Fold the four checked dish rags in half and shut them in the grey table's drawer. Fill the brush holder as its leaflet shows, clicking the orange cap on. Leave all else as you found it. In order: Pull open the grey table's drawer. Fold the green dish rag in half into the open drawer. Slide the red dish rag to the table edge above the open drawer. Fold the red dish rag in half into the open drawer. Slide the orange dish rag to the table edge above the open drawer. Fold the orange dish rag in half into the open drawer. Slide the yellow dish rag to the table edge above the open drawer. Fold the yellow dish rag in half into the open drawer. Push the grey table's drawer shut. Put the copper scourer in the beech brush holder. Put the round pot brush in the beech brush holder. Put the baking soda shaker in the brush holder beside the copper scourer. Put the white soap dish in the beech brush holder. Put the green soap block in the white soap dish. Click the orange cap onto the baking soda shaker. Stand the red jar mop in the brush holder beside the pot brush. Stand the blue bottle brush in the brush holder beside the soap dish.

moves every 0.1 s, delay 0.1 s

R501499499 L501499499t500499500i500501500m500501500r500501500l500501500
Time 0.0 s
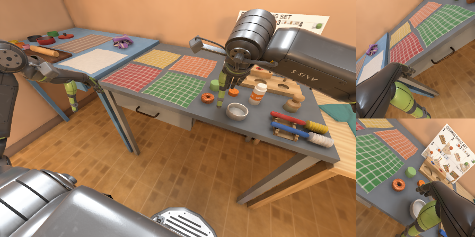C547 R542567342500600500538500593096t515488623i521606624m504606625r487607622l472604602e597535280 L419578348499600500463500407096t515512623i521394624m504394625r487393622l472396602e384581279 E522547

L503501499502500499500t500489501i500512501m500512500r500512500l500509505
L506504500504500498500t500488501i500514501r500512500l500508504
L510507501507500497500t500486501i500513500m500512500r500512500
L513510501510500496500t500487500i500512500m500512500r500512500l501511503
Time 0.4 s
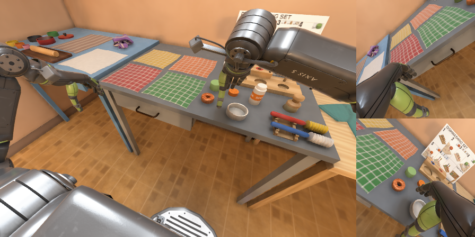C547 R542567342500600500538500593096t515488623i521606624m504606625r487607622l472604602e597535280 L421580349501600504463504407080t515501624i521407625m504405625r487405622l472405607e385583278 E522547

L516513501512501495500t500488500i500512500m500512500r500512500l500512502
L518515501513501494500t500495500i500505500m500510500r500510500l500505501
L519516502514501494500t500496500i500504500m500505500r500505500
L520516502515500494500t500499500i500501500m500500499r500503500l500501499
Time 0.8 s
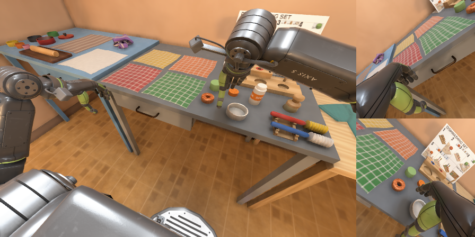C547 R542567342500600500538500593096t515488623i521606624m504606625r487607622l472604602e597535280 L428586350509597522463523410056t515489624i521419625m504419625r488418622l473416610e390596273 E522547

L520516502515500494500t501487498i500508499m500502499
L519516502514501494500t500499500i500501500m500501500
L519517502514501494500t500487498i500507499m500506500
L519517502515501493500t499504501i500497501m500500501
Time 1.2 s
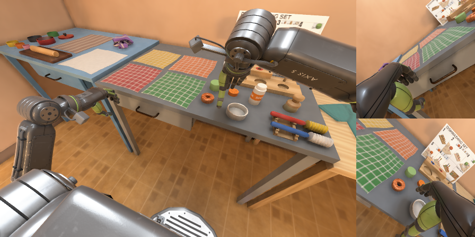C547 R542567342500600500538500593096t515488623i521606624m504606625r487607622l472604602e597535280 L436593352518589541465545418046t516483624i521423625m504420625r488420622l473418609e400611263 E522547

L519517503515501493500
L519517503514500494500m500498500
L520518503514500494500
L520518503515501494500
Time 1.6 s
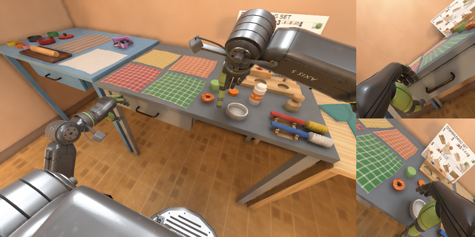C547 R542567342500600500538500593096t515488623i521606624m504606625r487607622l472604602e597535280 L445600355526576559470565430049t515485625i521421626m504421625r488420622l473418609e416623252 E522547

L519517503515501493500
L519517503514501493500
L518516503514500494500e503498482
L517515502513500495500e494495486
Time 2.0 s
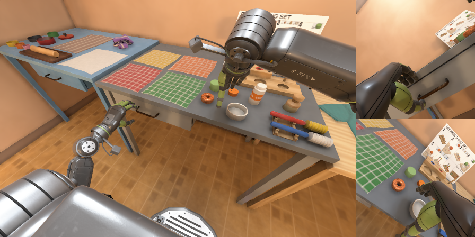C547 R541567342500600500538500593096t515488623i521606624m504606625r487607622l472604602e597535281 L453607357534559573476581446050t515485625i521421626m504421625r488420622l473418609e427626241 E522547

L513513502510500496500e498497493
L510510502508500497500e508502497
L507506501505500498500e509503499
Le504502500
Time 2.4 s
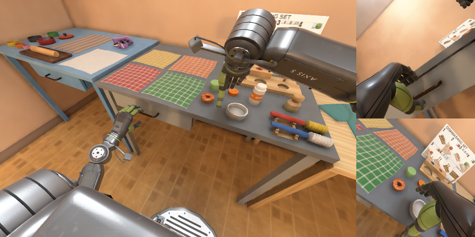C547 R541567342500600500538500593096t515488623i521606624m504606625r487607622l472604602e597535281 L459613358537546581481589458050t515485625i521421626m504421625r488420622l473418609e427626237 E522547

hold
hold
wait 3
L501498499
hold
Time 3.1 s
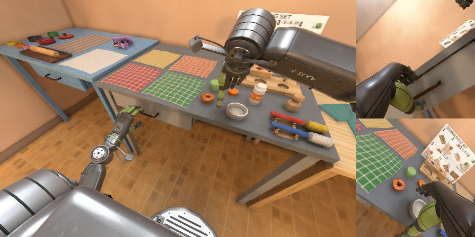C547 R541567342500600500538500593096t515488623i521606624m504606625r487607622l472604602e597535281 L459613358537546581481589459050t515485625i521421626m504421625r488420622l473418609e428626237 E522547

L501498499
hold
hold
L501499500
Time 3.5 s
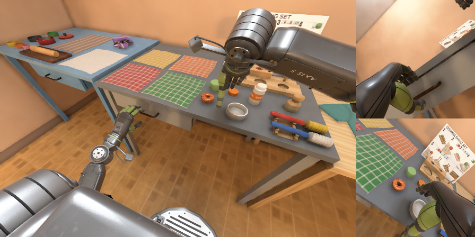C547 R541567342500600500538500593096t515488623i521606624m504606625r487607622l472604602e597535281 L459612358537546581481589459050t515485625i521421626m504421625r488420622l473418609e428626237 E522547

L502500502e499500502
L503501504e497499504
L503502505e496499505
L503501504e496500505
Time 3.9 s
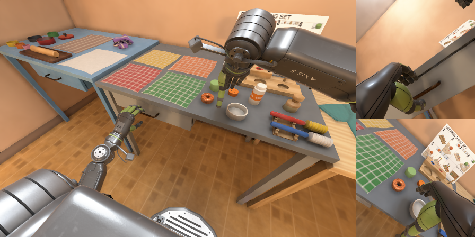C547 R541567342500600500538500593096t515488623i521606624m504606625r487607622l472604602e597535281 L460613359537546581481589459050t515485625i521421626m504421625r488420622l473418609e427626238 E522547

L502501504e497501504
L502502504e499501504
L503502504e502501504
L503501504e503502504
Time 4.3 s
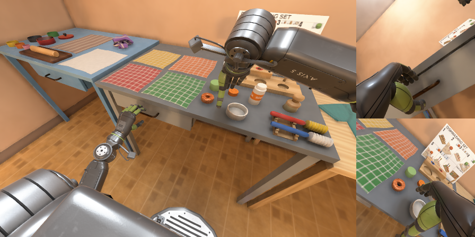C547 R541567342500600500538500593096t515488623i521606624m504606625r487607622l472604602e597535281 L460614361537546581481589459050t515485625i521421626m504421625r488420622l473418609e426626240 E522547

L503501504e503502505
L503502504e502502505
L502502504e502502504
L502501504e503502504
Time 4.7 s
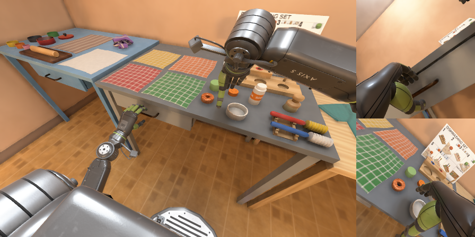C547 R541567342500600500538500593096t515488623i521606624m504606625r487607622l472604602e597535281 L461615363537546581481589459050t515485625i521421626m504421625r488420622l473418609e427627242 E522547

L503501504e503501505
L503501504e503501505
L503502504e503502504
L503502504e503502504
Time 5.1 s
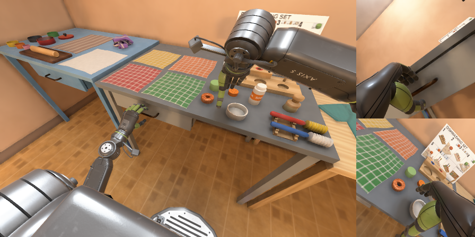C547 R541567342500600500538500593096t515488623i521606624m504606625r487607622l472604602e597535281 L462616365537546581481589459050t515485625i521421626m504421625r488420622l473418609e429628244 E522547

L503501504e503502505
L503501504e503502505
L503502504e503502504
L502501504e503501504
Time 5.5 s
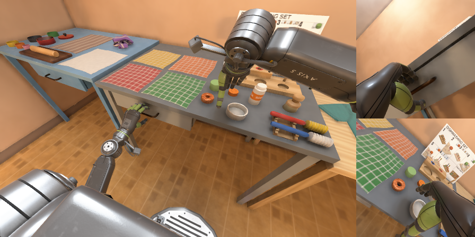C547 R541567342500600500538500593096t515488623i521606624m504606625r487607622l472604602e597535281 L463618367537546581481589459050t515485625i521421626m504421625r488420622l473418609e430628246 E522547

L502501504e503501504
Le502501502
hold
Li500499499
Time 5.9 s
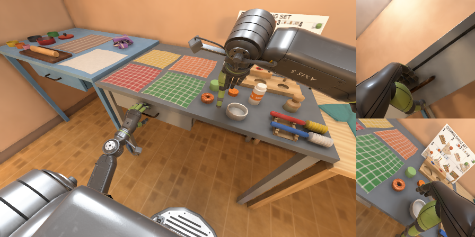C547 R541567342500600500538500593096t515488623i521606624m504606625r487607622l472604602e597535281 L464618369537546581481589459050t515485625i521421626m504421625r488420622l473418609e431629248 E522547

hold
Lt500494500i500505500m500505501r500505500l500505500
Li500505500m500505500
Li500505500m500505500r500505500l500505500
Lt500495500i500505500m500506500r500505500l500505500
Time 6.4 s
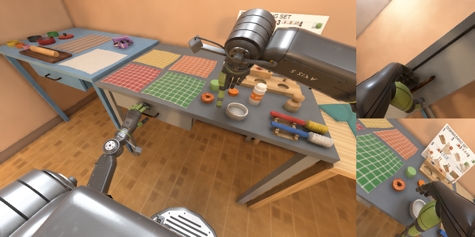C547 R541567342500600500538500593096t515488623i521606624m504606625r487607622l472604602e597535280 L464618369537546581481589459041t515481625i521425625m504425625r488425622l473422609e431629248 E522547

Lt500495500m500505500r500505500l500505500
Lt500495500i500504500m500505500r500505500l500505500
Lt500495500i500505500m500505500r500505500l500505500
Lt500495500i500505500m500505500r500505500l500505500
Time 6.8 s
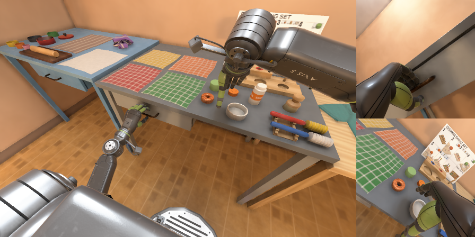C547 R541567342500600500538500593096t515488623i521606624m504606625r487607622l472604602e597535281 L464618369537546581481589459029t515475625i521431625m504431625r488431622l473429609e431629248 E522547

Lt500494500i500505500m500505500r500505500l500505500
Lt500494500i500505500m500505500r500505500l500505500
Lt500494500i500505500m500505500r500505500l500505500
Lt500494500i500505500m500506500r500505500l500505500
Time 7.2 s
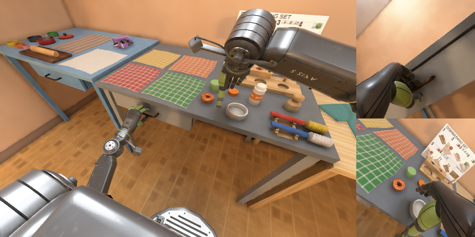C547 R541567342500600500538500593096t515488623i521606624m504606625r487607622l472604602e597535281 L464618369537546581481589459016t515468625i521437625m504438626r488437622l472435609e431629248 E522547

Lt500494500i500505500m500506500r500505500l500505500
Lt500494500i500505500m500506500r500505500l500505500
Lt500494500i500505500m500506500r500505500l500505500
Li500506500m500505500r500506500l500505500
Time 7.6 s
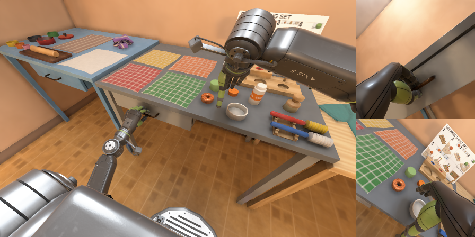C547 R541567342500600500538500593096t515488623i521606624m504606625r487607622l472604602e597535281 L464618369537546581481589459002t515462625i521443626m504445626r488444622l472442609e431629248 E522547

Lt500498499i500506500l500505500
Lt502484494i500506497m500503498r500505500l501501500
Lt504467484i499513492m500506495l501503499
Lt507455472i498520488m501510493l501504499
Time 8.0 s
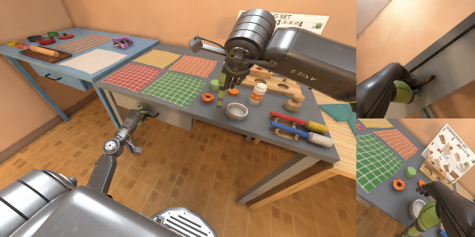C547 R541567342500600500538500593096t515488623i521606624m504606625r487607622l472604602e597535281 L464619369537546581481589458000t515459625i521449625m504451624r487450622l472444610e431629248 E522547

L501497499501500499500t507458473i498519489m501508495r501507496
Lt507460475i498518490r501508496l501506498
hold
Lr502505498l502507498
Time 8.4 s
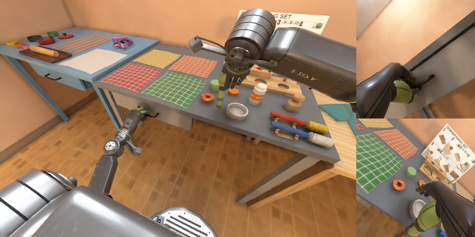C547 R542567342500600500538500593096t515488623i521606624m504606625r487607622l472604602e597535280 L464619369537545581481589459000t515457624i521450624m505453623r487452621l471444610e433629247 E522547

Lr502504498l502506498
Lr501505498
hold
L500496498t507459473r501505497l501504499
L499496496r501503498
L498496494r501504498
L497496492r501506497
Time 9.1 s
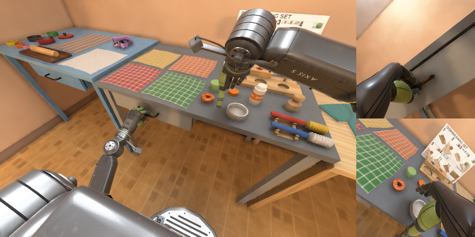C547 R542567342500600500538500593096t515488623i521606624m504606625r487607622l472604602e597535280 L464619368537545581480589460000t515457624i521450624m505453622r487452621l471443610e433629247 E522547

L497496491
L497496491
L497496491r502505498
L497496492
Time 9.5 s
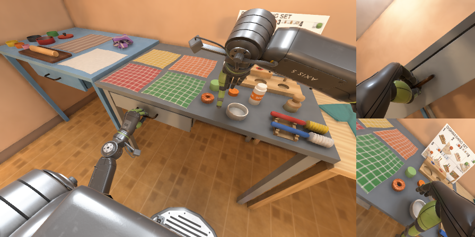C547 R541567342500600500538500593096t515488623i521606624m504606625r487607622l472604602e597535280 L463619366537545581481589460000t515457624i521450624m505453622r487452621l471443610e434629244 E522547

L498496492
L498496491r501506497
L497496491
L497496491
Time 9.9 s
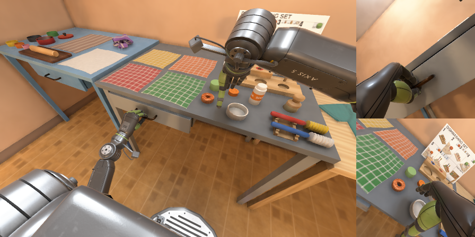C547 R542567342500600500538500593096t515488623i521606624m504606625r487607622l472604602e597535280 L462619364537545581481589460000t515457624i521450624m505453622r488452622l471443610e434629242 E522547

L498496492r501505497
L498496492
L497496491
L497496491
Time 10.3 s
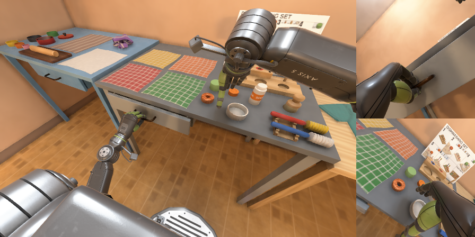C547 R542567342500600500538500593096t515488623i521606624m504606625r487607622l472604602e597535280 L461619362537545581481589460000t515457624i521450624m505453622r487452621l471443610e435629240 E522547

L497496491t507459474
L498496492
L498496492
L498496492
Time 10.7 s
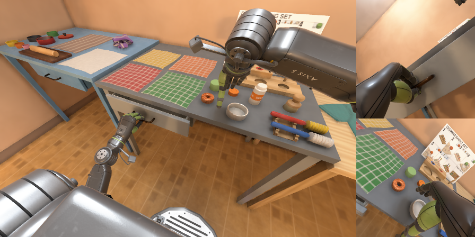C547 R542567342500600500538500593096t515488623i521606624m504606625r487607622l472604602e597535280 L460619359537545581481589460000t515457624i521450624m505453622r487452621l471443610e435628237 E522547

L497496491
L497496491
L498496491
L498496492
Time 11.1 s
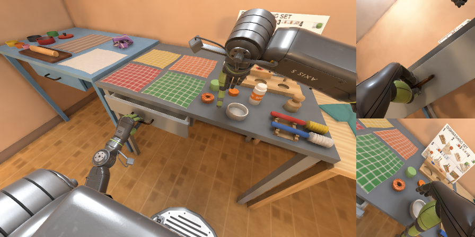C547 R542567342500600500538500593096t515488623i521606624m504606625r487607622l472604602e597535280 L459619357537545581481589460000t515457624i521450624m505453622r487452621l471443610e435628235 E522547

L498496492
L498496491
L497496491
L498496491
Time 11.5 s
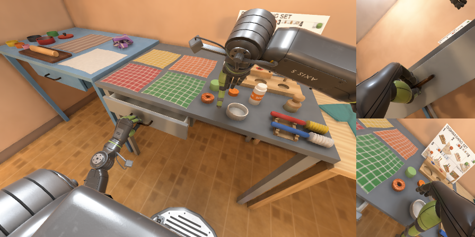C547 R542567342500600500538500593096t515488623i521606624m504606625r487607622l472604602e597535280 L458619355537545581481589460000t515457624i521450624m505453622r487452621l471443610e436627233 E522547

L498496492
L498496492
L498496491
L498496491
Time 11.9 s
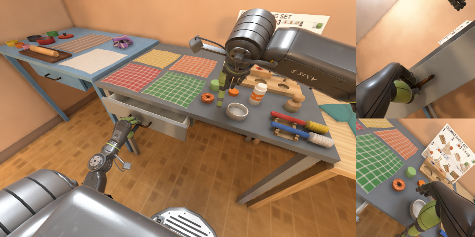C547 R542567342500600500538500593096t515488623i521606624m504606625r487607622l472604602e597535280 L457619352537545581481589460000t515457624i521450624m505453622r487452621l471443610e437627231 E522547

L498496491
L498496492
L498496492
L498496491
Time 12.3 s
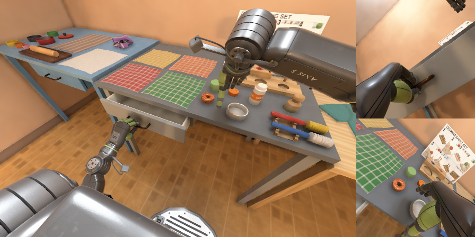C547 R542567342500600500538500593096t515488623i521606624m504606625r487607622l472604602e597535280 L456619350537545581481589460000t515457624i521450624m505453622r487452621l471443610e437626229 E522547

L498496491
L498496491
L498496491
L498496491
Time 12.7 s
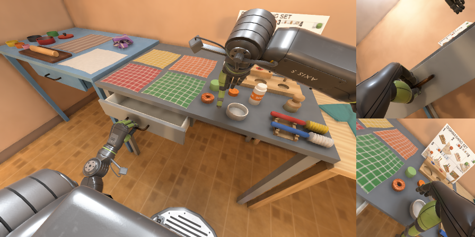C547 R542567342500600500538500593096t515488623i521606624m504606625r487607622l472604602e597535280 L454619348537545581481589460000t515457624i521450624m505453622r487452621l471443610e438626227 E522547

L498496492
L498496492
L498496491
L498496491
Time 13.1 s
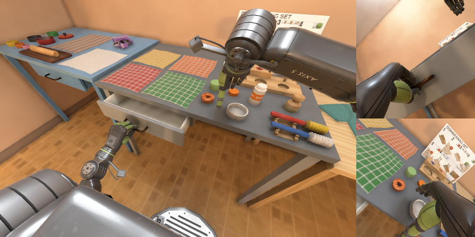C547 R542567342500600500538500593096t515488623i521606624m504606625r487607622l472604602e597535280 L453619346537545581481589460000t515457624i521450624m505453622r487452621l471443610e439625225 E522547

L498496491
L498496491
L498496491
L498496491
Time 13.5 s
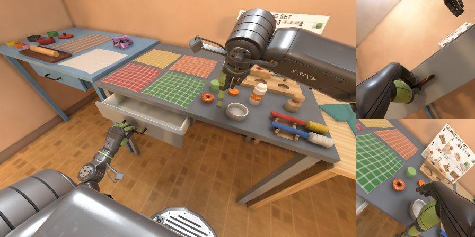C547 R542567342500600500538500593096t515488623i521606624m504606625r487607622l472604602e597535280 L452619343537545581481589460000t515457624i521450624m505453622r487452621l471443610e440624222 E522547

L498496492
L498496492
L498496491
L498496491
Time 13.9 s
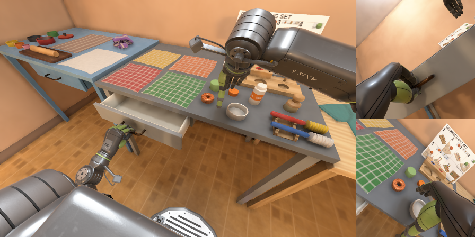C547 R542567342500600500538500593096t515488623i521606624m504606625r487607622l472604602e597535280 L451619341537545581481589460000t515457624i521450624m505453622r487452621l471443610e440623221 E522547

L498496491
L498496492
L498496491
L498496491
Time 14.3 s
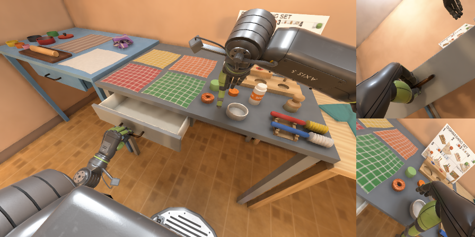C547 R542567342500600500538500593096t515488623i521606624m504606625r487607622l472604602e597535280 L450619339537545581481589460000t515457624i521450623m505453622r487452621l471443610e441623219 E522547

L498496491
L498496492
L498496492
L498496491
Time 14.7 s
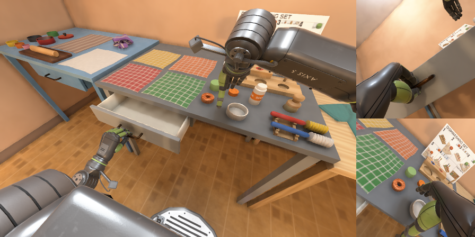C547 R542567342500600500538500593096t515488623i521606624m504606625r487607622l472604602e597535280 L449619336537545581481589460000t515457624i521450623m505453622r487452621l471443610e442622217 E522547

L498496491
L498496491
L499496492
L499496492
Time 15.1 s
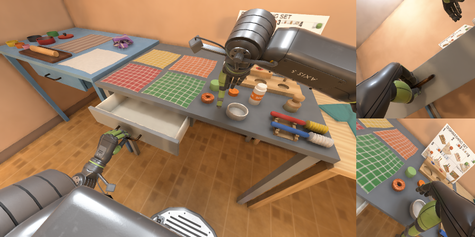C547 R542567342500600500538500593096t515488623i521606624m504606625r487607622l472604602e597535280 L448619334537545581481589460000t515457624i521450624m505453622r487452621l471443610e443621215 E522547

L498496491
L498496491
L498496491
L498496491
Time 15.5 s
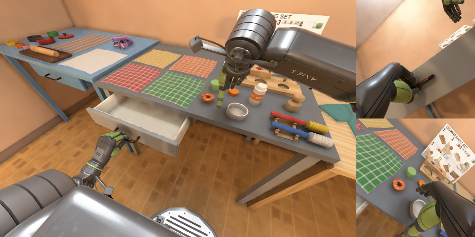C547 R542567342500600500538500593096t515488623i521606624m504606625r487607622l472604602e597535280 L447619332537545581481589460000t515457624i521450623m505453622r487452621l471443610e443620213 E522547

L498496491
L499496492
L499496492
L498496491
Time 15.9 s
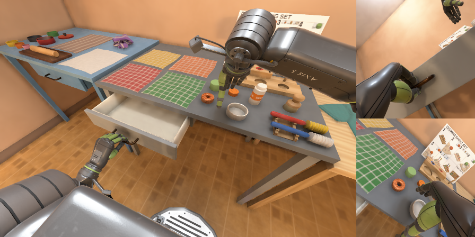C547 R542567342500600500538500593096t515488623i521606624m504606625r487607622l472604602e597535280 L446619330537545581481589460000t515457624i521450623m505453622r487452621l471443610e444619212 E522547

L498496491
L499496491
L499496492
L498496492
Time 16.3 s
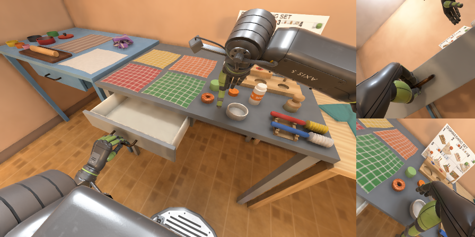C547 R542567342500600500538500593096t515488623i521606624m504606625r487607622l472604602e597535280 L445619327537545581481589460000t515457624i521450623m505453622r487452621l471443610e445618210 E522547

L498496491
L498496491
L499496491
L499496492
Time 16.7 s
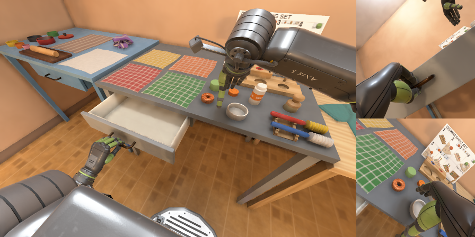C547 R542567342500600500538500593096t515488623i521606624m504606625r487607622l472604602e597535280 L444619325537545581481589460000t515457624i521450623m505453622r487452621l471443610e446617209 E522547

L498496491
L498496491500500499500
L499496491
L499496492
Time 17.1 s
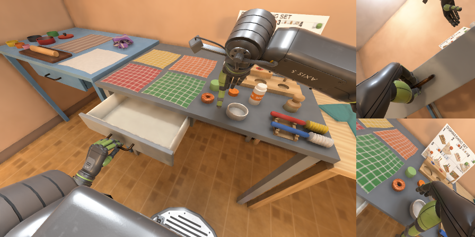C547 R542567342500600500538500593096t515488623i521606624m504606625r487607622l472604602e597535280 L443619323537545581481590460000t515457624i521450623m505453622r487452621l471443610e447616207 E522547

L499496491
L498497491e497493492
L498497491
L499497492
